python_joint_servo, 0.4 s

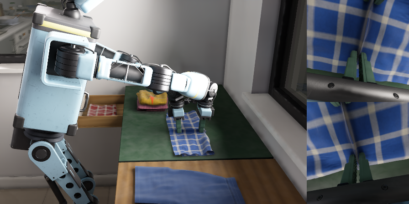R joints 93 8 -104 37 98 -73 -138, 608 -144 815, -8 2 -100, 23 97 0, 7. L joints 80 -15 -81 46 56 -79 49, 505 -121 815, 9 -3 -100, -22 -97 0, 7. Torso joints 475. Base. Camera 6 -1441 1533, 25 89 -38, 96 -27 0
right.servo_j([1.629, 0.132, -1.816, 0.639, 1.706, -1.268, -2.405])
right.gripper.move(0.007)
left.servo_j([1.394, -0.262, -1.415, 0.809, 0.978, -1.383, 0.852])
left.gripper.move(0.007)
torso.move(0.475)
base.move(0.000, 0.000, 0.000)

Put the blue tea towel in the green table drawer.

right.servo_j([1.685, 0.179, -1.799, 0.737, 1.707, -1.323, -2.383])
right.gripper.move(0.001)
left.servo_j([1.446, -0.233, -1.409, 0.902, 1.015, -1.456, 0.928])
left.gripper.move(0.008)
